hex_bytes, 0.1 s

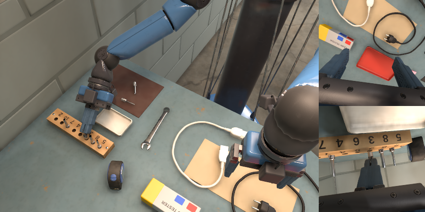R -212 685 401, -26 50 -82, 95 0 -31, 2. L 198 516 198, 0 100 0, 97 0 -23, 94. Base. Camera 745, 1 82 58, 100 -1 0

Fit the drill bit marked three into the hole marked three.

80E7FE80A800800800FFF800800800800800800000800800800
